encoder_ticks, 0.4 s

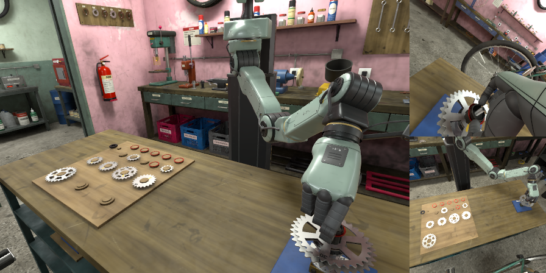R joints -31 56 70 -28 -98 38, 772 311 126, 2 -1 -100, 95 -31 2, 20, tips 23 29 129, 23 82 130, 8 53 77, -13 52 68. Torso joints 484. Base. Camera 1150 226 450, -86 -36 -37, -36 93 -5
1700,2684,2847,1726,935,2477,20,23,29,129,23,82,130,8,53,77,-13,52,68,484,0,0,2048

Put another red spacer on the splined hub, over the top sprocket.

1700,2673,2845,1727,947,2484,5,23,32,127,24,75,128,8,53,76,-13,52,68,484,0,0,2048
